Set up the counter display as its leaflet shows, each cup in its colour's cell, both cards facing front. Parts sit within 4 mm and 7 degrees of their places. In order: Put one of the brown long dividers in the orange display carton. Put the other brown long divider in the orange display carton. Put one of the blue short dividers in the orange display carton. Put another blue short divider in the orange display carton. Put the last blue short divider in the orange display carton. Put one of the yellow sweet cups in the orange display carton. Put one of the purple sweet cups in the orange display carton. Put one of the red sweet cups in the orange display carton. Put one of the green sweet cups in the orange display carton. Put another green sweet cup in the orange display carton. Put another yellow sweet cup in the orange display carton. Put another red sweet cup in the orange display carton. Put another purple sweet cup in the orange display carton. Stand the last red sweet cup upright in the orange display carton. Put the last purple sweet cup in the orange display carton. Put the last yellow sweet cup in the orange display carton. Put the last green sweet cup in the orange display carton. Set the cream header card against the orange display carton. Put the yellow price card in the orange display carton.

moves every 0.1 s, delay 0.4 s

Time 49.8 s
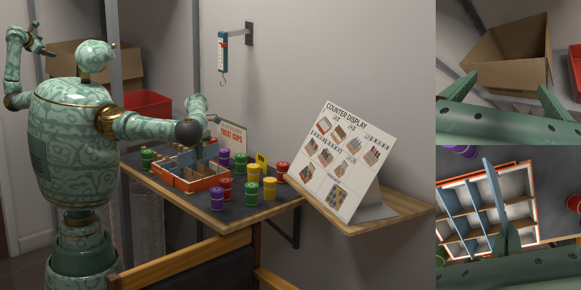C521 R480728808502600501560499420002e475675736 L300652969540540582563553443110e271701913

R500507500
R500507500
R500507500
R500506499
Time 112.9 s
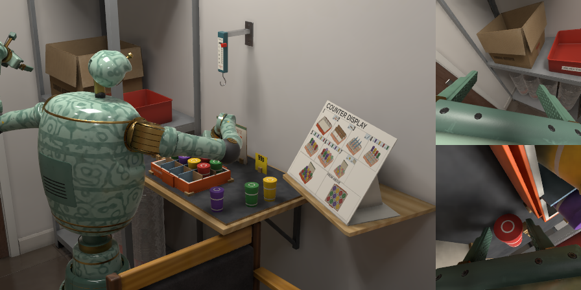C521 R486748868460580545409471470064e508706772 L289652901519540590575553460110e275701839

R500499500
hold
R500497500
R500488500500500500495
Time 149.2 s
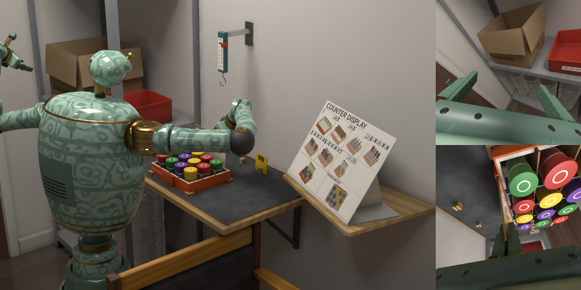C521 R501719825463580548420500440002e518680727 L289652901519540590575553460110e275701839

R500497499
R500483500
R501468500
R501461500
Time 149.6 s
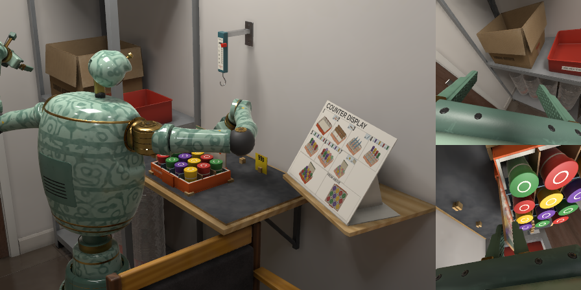C521 R501719825463580548420500440015e518680727 L289652901519540590575553460110e275701839

R505463501498500499500
R519478505493500495500
R533497508488500490511e501480530
R541518510485500488500e499482534
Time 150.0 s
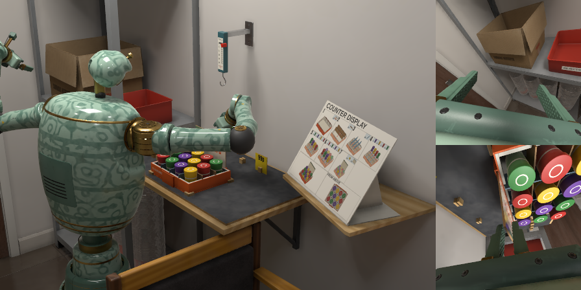C521 R501710825464579548420500440015e518677728 L289652901519540590575553460110e275701839

R544531509484500487500e499490537
R545536508484500487500
R546539508484500487500
R546536510484500486500
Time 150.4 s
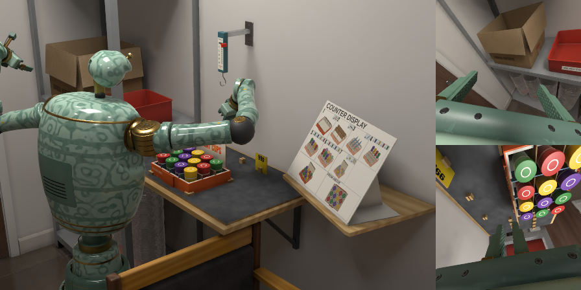C521 R511704827471588538420500440026e518670738 L289652901519540590575553461110e275701839

R544535508484500486500
R534527506488500489500
R524519504492500492500
R513510501496500495500
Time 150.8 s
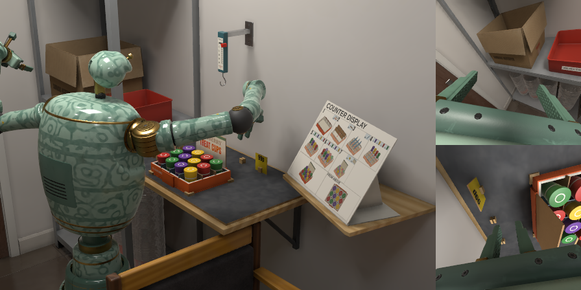C521 R530719831486598516420499440026e517668756 L289652901519540590575553460110e275701839

hold
hold
hold
hold
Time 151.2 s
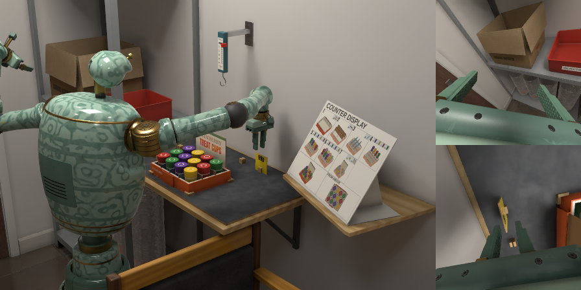C521 R542729833499600501420499440026e513670768 L289652901519540590575553460110e275701839

hold
R500500500
R500501500
hold
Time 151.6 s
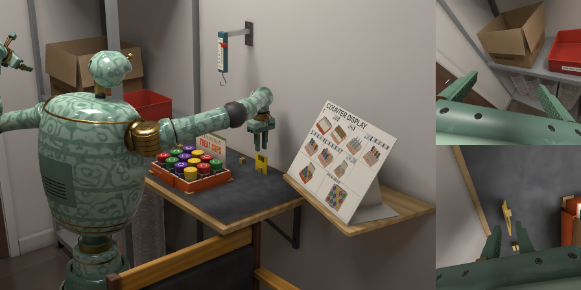C521 R543729833500600500420500440026e513670768 L289652901519540590575553460110e275701839

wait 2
R501512501
R501523502
R501522501
R501514500
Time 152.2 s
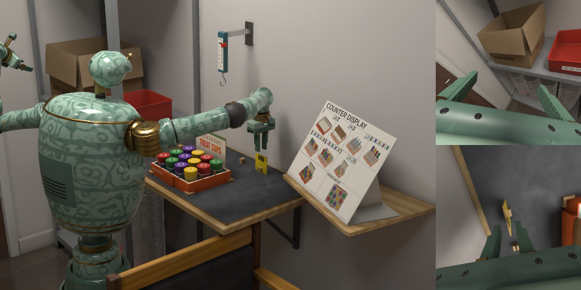C521 R543730833500600500420500440026e513670768 L289652901519540590575553460110e275701839

R500507499500500500500
hold
R500500500
R500500500500500500474
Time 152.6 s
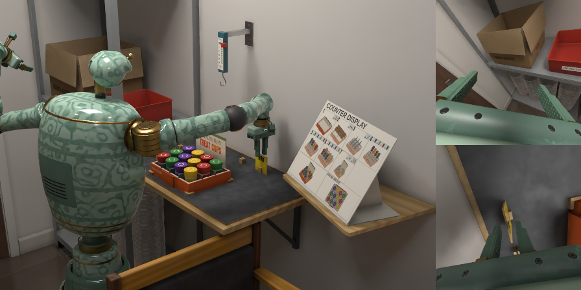C521 R543737834500600500420500440026e513675769 L289652901519540590575553460110e275701839

hold
hold
hold
R500497500
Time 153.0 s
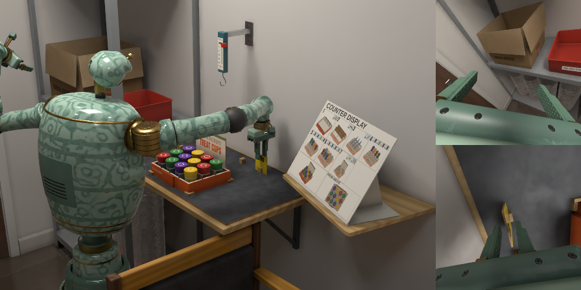C521 R543739834500600500420500440026e513675769 L289652901519540590575553460110e275701839

R500483500
R499468499
R496460494
R491460488
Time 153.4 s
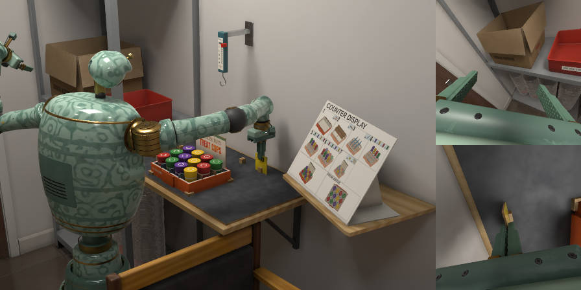C521 R543739834500600500420500440002e513675769 L289652901519540590575553460110e275701839

R482467477499500500500
R473475467
R467483459
R464488455498501501500
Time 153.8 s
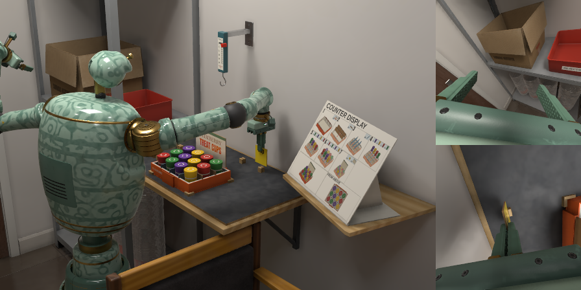C521 R542726833500600500420500440002e513667766 L289652901519540590575553460110e275701839

R462490455
R460490458498500500500
R457490462
R453490466
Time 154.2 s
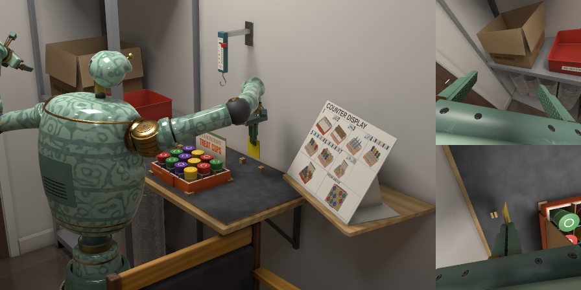C521 R531716819502600500420501440002e516661746 L289652901519540590575553460110e275701839

R449489474498500501500
R446489482
R443489492498500500500
R442489499498500500500
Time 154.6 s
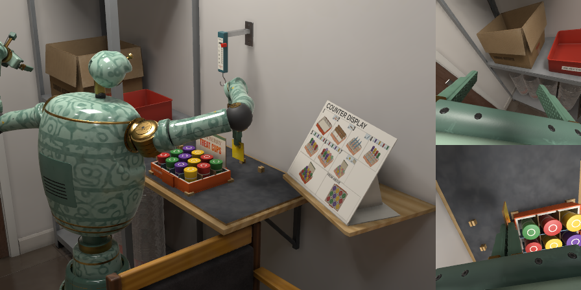C521 R513712802503600499420501440002e516661730 L289652901519540590575553460110e275701839

R442490507
R443491512499500501500
R443491515499500501500e490483551
R444493516499500501500e487484552
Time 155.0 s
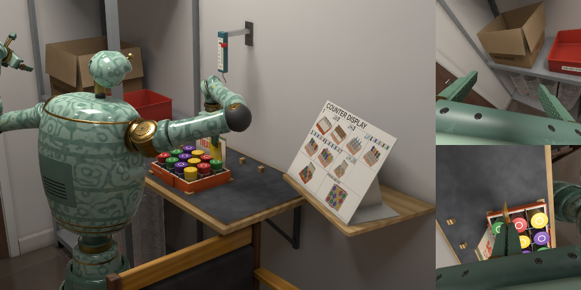C521 R490707796504600497420501440002e515657733 L289652900519540590575553461110e275701839

R448503515
R455514513
R469525509500500501500
R482533505
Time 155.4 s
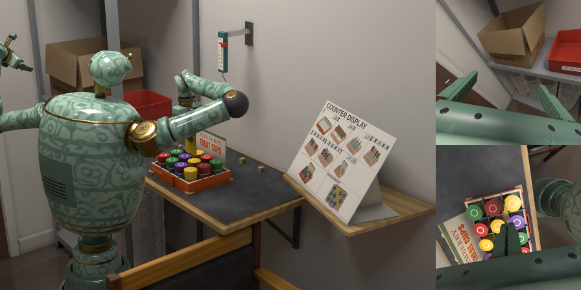C521 R467703801505600495420501440002e511650754 L289652901519540590575553460110e275701839

R492535501500500501500
R497531499
R499518499
R499506500
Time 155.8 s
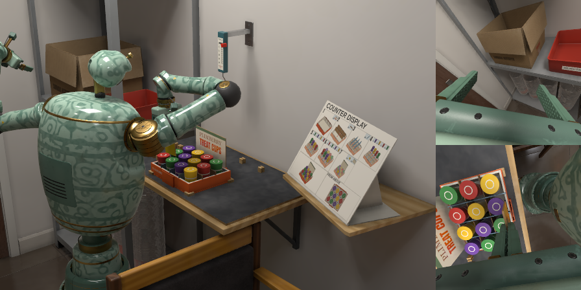C521 R451710806505600494420500440002e508654770 L289652901519540590575553460110e275701839

hold
hold
R501506500
R501512500
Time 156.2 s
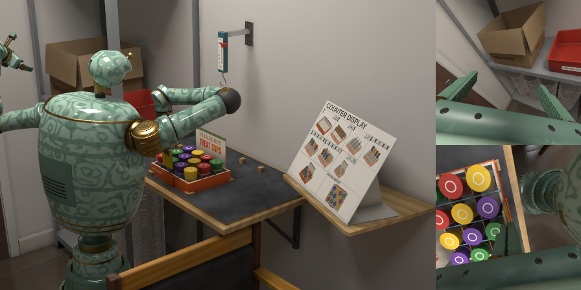C521 R450721806504600494420500440002e508659772 L289652901519540590575553460110e275701839

R501512500
R500508500
R500506499
R500505499
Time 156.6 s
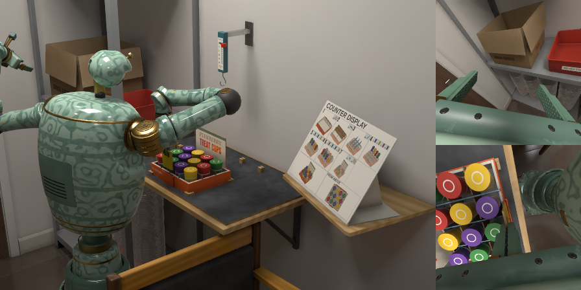C521 R450723806504600494420500440002e509660773 L289652901519540590575553460110e275701839

R499503501
R498502503
R498503502
R499505501
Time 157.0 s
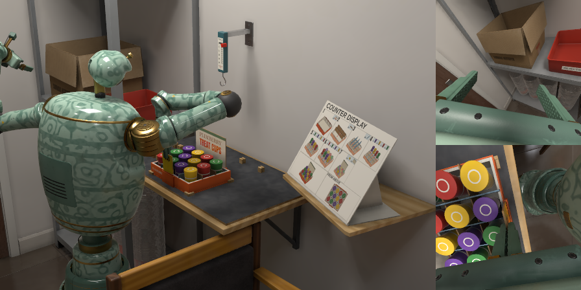C521 R450726806504600494420500440002e509662773 L289652901519540590575553460110e275701839

hold
hold
hold
R499495501
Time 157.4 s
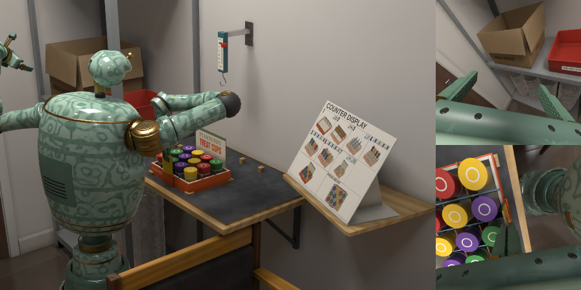C521 R450728807505600494420500440002e508663775 L289652900519540590575553460110e275701839

R499490501
R499489500
R500492500
hold
hold
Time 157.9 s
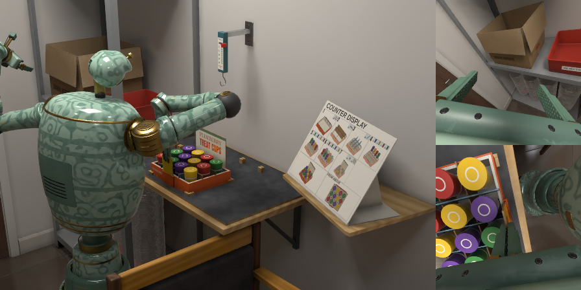C521 R450727807505600493420500440002e508662775 L289652901519540590575553460110e275701839

hold
R501501498
R502503497
R502504497
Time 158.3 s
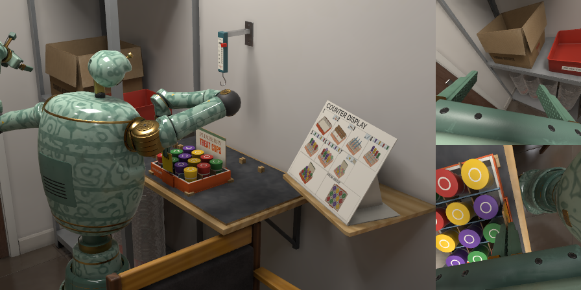C521 R450724807504600494420500440002e508661774 L289652901519540590575553460110e275701839

R501504499
R499503501
R498502503
R498503502
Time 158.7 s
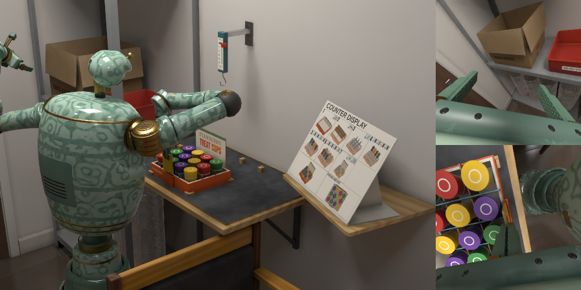C521 R450726806504600494420500440002e509662773 L289652901519540590575553460110e275701839

R499505500
R500504500
hold
hold
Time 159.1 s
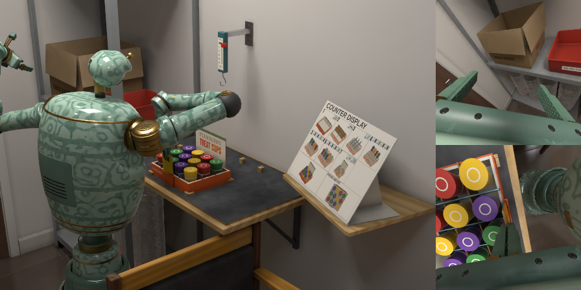C521 R450727807505600494420500440002e509662774 L289652901519540590575553460110e275701839

R501507498503500503500
R502515496506500505500
R502519497
R501519498502500501500
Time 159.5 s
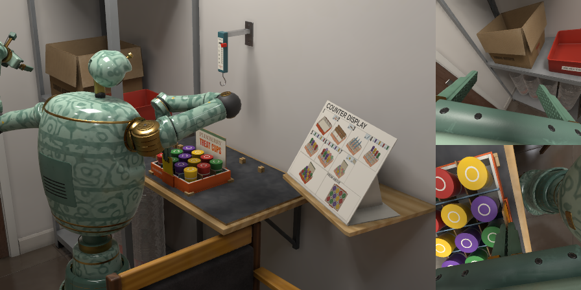C521 R450728807505600494420500440002e509663774 L289652901519540590575553460110e275701839

R500513499
R500507500
R500502500
R500501499500500500513
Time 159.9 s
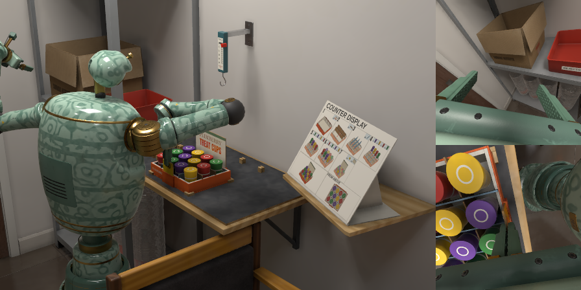C521 R451735806500600499420500440002e512669771 L289652900519540590575553460110e275701839

hold
hold
hold
R499497500
